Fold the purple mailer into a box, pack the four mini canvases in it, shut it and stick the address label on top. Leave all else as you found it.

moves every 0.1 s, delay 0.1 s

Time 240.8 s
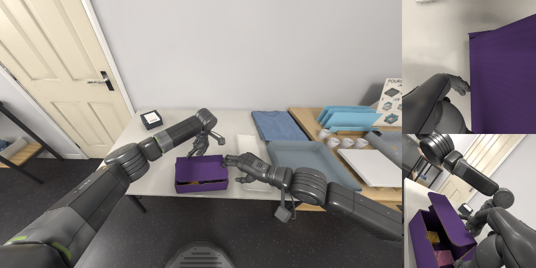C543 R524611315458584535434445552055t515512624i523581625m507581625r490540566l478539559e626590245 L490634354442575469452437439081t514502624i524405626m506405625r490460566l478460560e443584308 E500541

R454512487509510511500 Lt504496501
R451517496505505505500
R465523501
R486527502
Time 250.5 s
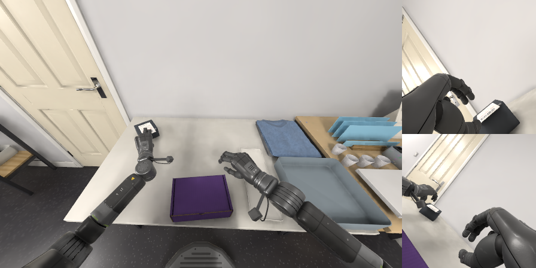C543 R521613327455570555455429554021t515529624i523565625m507565625r491540566l478539560e611613237 L427628381469552579514585449036t515478625i524427625m506428625r490460566l478461560e408624260 E500541

L497506511
hold
hold
hold
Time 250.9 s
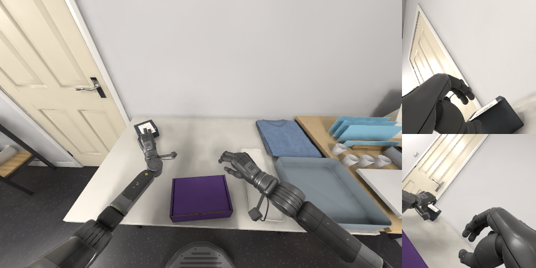C543 R521613326455570555455429554021t515529624i523565625m507565625r491540566l478539560e611613236 L424633387461547580520588458037t515479625i524427626m506427625r490460566l478461560e416625266 E500541

hold
hold
L500498500
hold
L499499500
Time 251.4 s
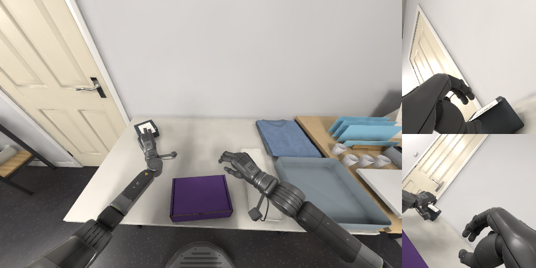C543 R521613326455570555455429554021t515529624i523565625m507565625r491540566l478539560e611613236 L425633388461547580520588458037t515479625i524427626m506427625r490460566l478461560e416624267 E500541

hold
hold
L493507515
L487514528
L487511528
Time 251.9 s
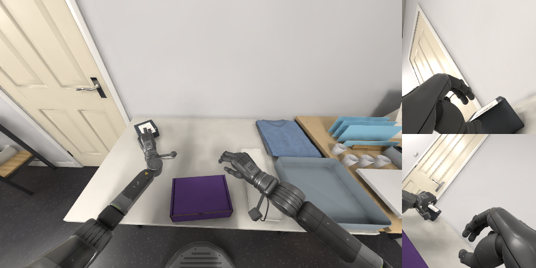C543 R521613327455570555455429554021t515529624i523565625m507565625r491540566l478539560e611613237 L423634390461547580520588458037t515479625i524427626m506427625r490460566l478461560e417624269 E500541

L492504520
L495500510
hold
hold
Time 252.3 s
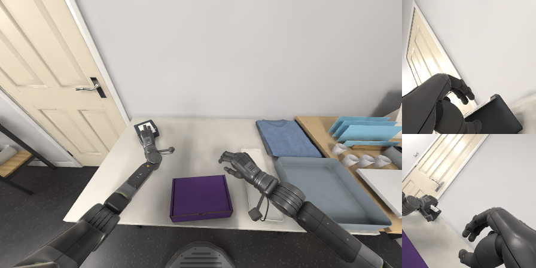C543 R521613326455570555455429554021t515529624i523565625m507565625r491540566l478539560e611613236 L419637399461547580520588458037t515479625i524427626m506427625r490460566l478461560e419620276 E500541

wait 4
L500500499
hold
hold
hold
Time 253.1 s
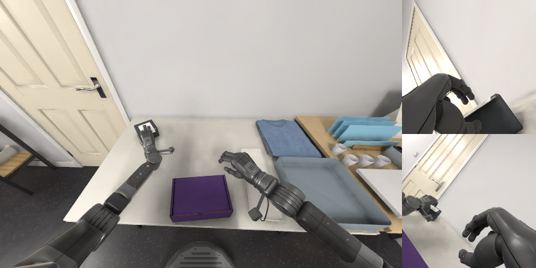C543 R521613326455570555455429554021t515529624i523565625m507565625r491540566l478539560e611613236 L419637399461547580520588458037t515479625i524427626m506427625r490460566l478461560e419620277 E500541

Lt500494500i500506500m500505500
hold
Lt500494500i500506500
Lt500495500i500506500m500505500
Lt500495500i500506500
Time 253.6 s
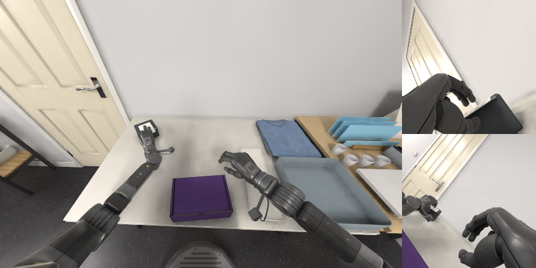C543 R521613326455570555455429554021t515529624i523565625m507565625r491540566l478539560e611613236 L419637399461547579520588458025t515473625i524434626m506432625r490460566l478461560e419620277 E500541

Lt500495500i500506500m500505500
Lt500495500i500506500m500505500
Lt500495500i500506500m500505500
Lt499495500i500506500m500505500
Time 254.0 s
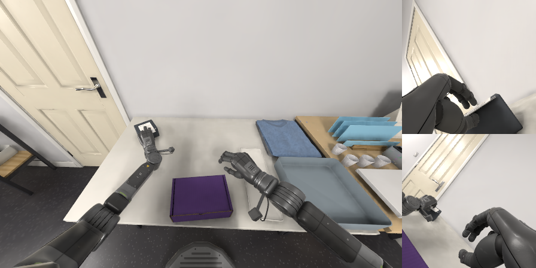C543 R521613326455570555455429554021t515529624i523565625m507565625r491540566l478539560e611613236 L419637399461547580520588458012t516467625i524441626m506438625r490460566l478461560e419620277 E500541

Lt499495500i500506500m500505500
Lt500495499i500506499m500505500
Lt500494499m500505500
Li500502499m500505500
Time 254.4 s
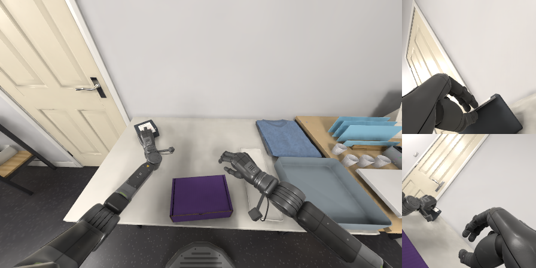C543 R521613326455570555455429554021t515529624i523565625m507565625r491540566l478539560e611613236 L419637399461547580520588458002t515462625i524447626m506445625r490460566l478461560e419620277 E500541

Lt500497499i499503499m500501499
Lt501491497i498507498m500503498r500500498l501500498
Lt502485494i497510496m499506496r500500497
Lt502483493i497511495m499507496l501500497
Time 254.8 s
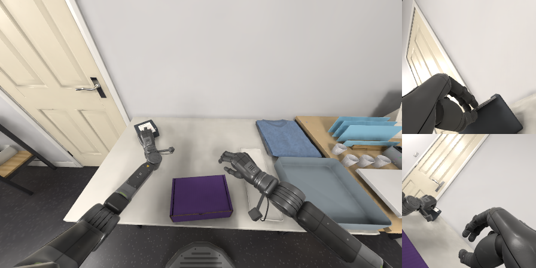C543 R521613326455570555455429554021t515529624i523565625m507565625r491540566l478539560e611613236 L419637399461547580520588458000t515461624i524447626m507446625r490460565l479461559e419620277 E500541

Li497512496r500500497
Lr500500497l501500497e508505496
Li497512496e514508494
Lr500500497l500500498e516508494
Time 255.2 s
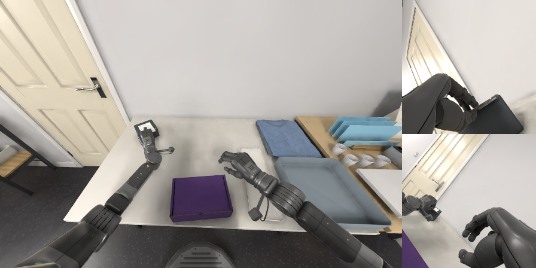C543 R521613326455570555455429554021t515529624i523565625m507565625r491540566l478539560e611613237 L419637399462547580520589458000t515459624i525447626m506447624r490460562l479461556e421621276 E500541

L500500499l500500498e516508495
L501495498m500505498r500499497l500500498e511507494
L502488496
L504478491r500499498l500499498
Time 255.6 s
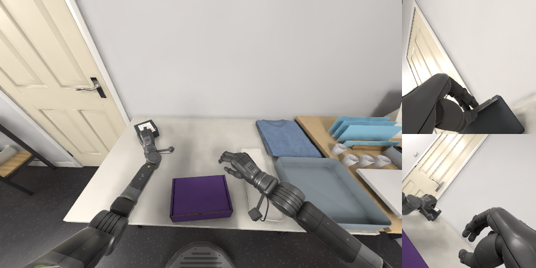C543 R521614326455570555455429554021t515529624i523565625m507565625r491540566l478539560e611613236 L419635398461547580520588458000t515459624i525448626m506448624r490460559l479461553e426624274 E500541

L505470487
L508460483500501500500e498508484
L511452479500503500500t502486495i497509496m499507497r500499499l500499499e494507483
L516461471501511500500e483507474
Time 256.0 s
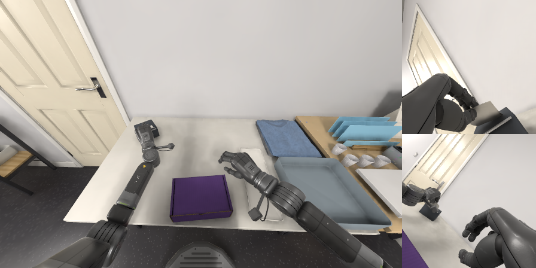C543 R521613326455570555455429554021t515529624i523565625m507565625r491540566l478539560e611613236 L423621392463547580520588457000t515459623i524449626m506447625r490459557l478460552e426627268 E500541

L523478463501520499500e469506463
L526491459502526499500r499499499l500499500e459501459
L527498460502528499500
L527502462502529499500
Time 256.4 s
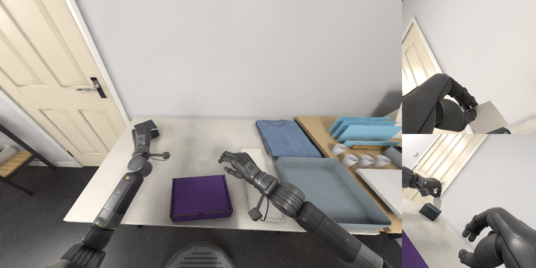C543 R521613327455570555455429554021t515529624i523565625m507565625r491540566l478539560e611613237 L433613377488546588508589455000t515459624i524449626m506447625r490458556l478459551e415629254 E500541

L527503463501529499500
R504503501494497494500 L527503464501529499500
R508507502487494486500 L527503464501529499500
R511507500483492481500 L526503465501528499500
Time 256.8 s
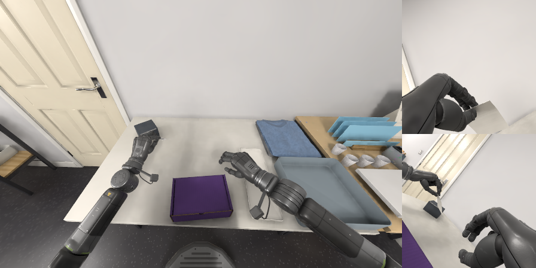C543 R523615327458576549449435557021t515529624i523565625m507565625r491540566l478539560e614611240 L447613361526544586490590457000t515459624i524449626m506447625r490458556l478458551e403626240 E500541

R512505495481492480500 L527504466501528499500
R511501487481492480500 L527504466501529498500
R509498480481491481500 L526504466501529498500
R508496474481491481500 L527503465501529499500e496498502
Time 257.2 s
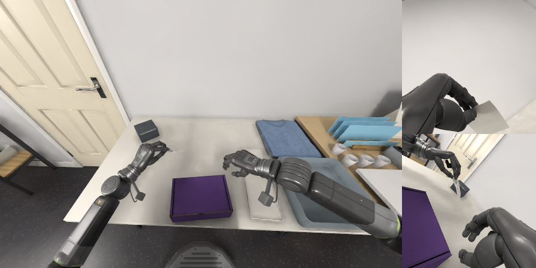C543 R528617322479595522428470563021t515529624i523565625m507565625r491540566l478539560e622594256 L460615345559541569476591466000t515459624i524449626m506447625r490458556l478458551e402627232 E500541

R507497471482492481500 L527503467501528499500
R505498480488494487500 L528504468501528499500
R502499492 L528503467501529499500
L529503467501529500500
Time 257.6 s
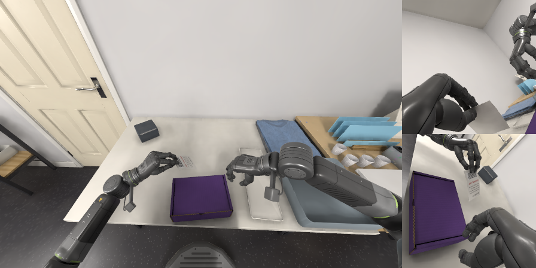C543 R532616311500600501418499558021t515529624i523565625m507565625r491540566l478539560e621589266 L473616329583539541466592481000t515459624i524449626m506447625r490458556l478458551e401626235 E500541

L530503467501529500500
R499499501500500500500 L530503467501529499500
L529503469501527499500e511502524
L520502478500519500500e510502517
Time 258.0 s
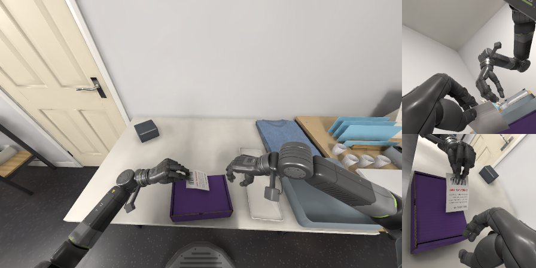C543 R532616311500600500418500558021t515529624i523565625m507565625r491540566l478539560e620589266 L486617313593537504463593499000t515459624i524449626m506447625r490458556l478458551e401625244 E500541

hold
hold
L499499500500500500500
R498500499 L500500500
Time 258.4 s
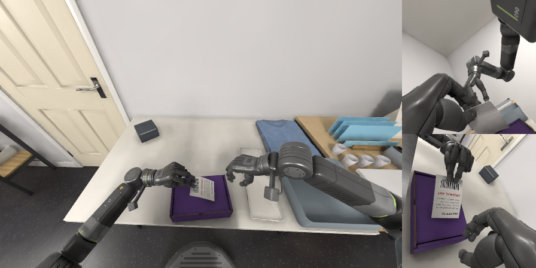C543 R532617311500600500418500558021t515529624i523565625m507565625r491540566l478539560e620589266 L489617309592538493462593503000t515459624i524449626m506447625r490458556l478458551e403625248 E500541

R480508499 L500508501
R457519498 L500519503
R443525497 L498524502t501487495m500507496r500499500
R441525497 L495522501
